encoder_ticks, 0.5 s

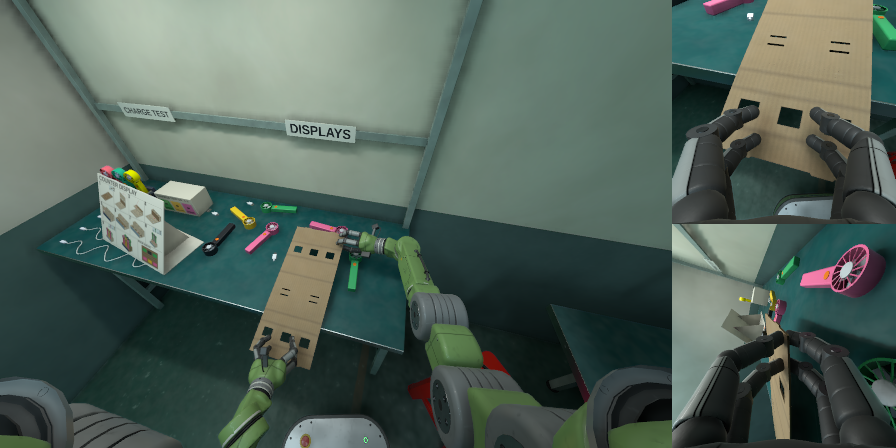R joints 6 25 31 17 102 -78 82, 699 -30 98, 43 86 -27, 16 -36 -92, 0, tips 18 -5 145, 18 6 146, -18 6 146, -18 -6 146. L joints -15 -45 -7 131 -15 -30 125, 348 169 12, 82 -5 -57, -6 -100 0, 56, tips 18 36 147, 18 -36 147, -18 -36 147, -18 36 147. Torso joints 717. Base. Camera 113 -1 767, 71 -1 -70, -2 -100 0
2111,2337,2403,2236,3212,1159,2984,0,18,-5,145,18,6,146,-18,6,146,-18,-6,146,1875,1539,1964,3535,1875,1707,3475,56,18,36,147,18,-36,147,-18,-36,147,-18,36,147,717,0,0,2048

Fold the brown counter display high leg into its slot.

2112,2353,2394,2233,3212,1158,2983,0,18,22,126,18,-37,111,-18,-36,111,-18,36,113,1869,1634,2033,3530,1997,1529,3436,56,18,36,147,18,-36,147,-18,-36,147,-18,36,147,717,0,0,2048
